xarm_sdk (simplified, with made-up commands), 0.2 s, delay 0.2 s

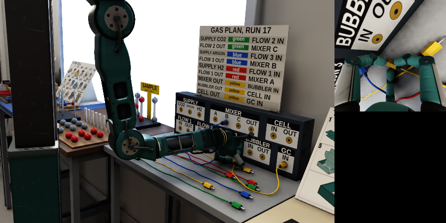R 566 125 14, 60 29 -75, -63 -40 -66, 22, tips 0 -19 136, 16 9 137, -17 10 136. Base. Camera -50 -882 456, 31 93 -22, 95 -31 3
arm.set_servo_cartesian([566.1, 124.9, 14.1, -138.3, -3.3, -60.5])
arm.set_gripper_position(125)
arm.move_thumb(0.0, -19.3, 136.4)
arm.move_index(15.8, 9.1, 136.7)
arm.move_middle(-17.3, 10.0, 136.0)
base.move(0.0, 0.0, 0.0)

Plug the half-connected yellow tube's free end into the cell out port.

arm.set_servo_cartesian([567.0, 124.5, 11.7, -138.2, -3.8, -60.6])
arm.set_gripper_position(95)
arm.move_thumb(0.0, -13.0, 136.5)
arm.move_index(14.5, 8.4, 136.5)
arm.move_middle(-17.8, 9.7, 136.2)
base.move(0.1, 0.0, 0.0)
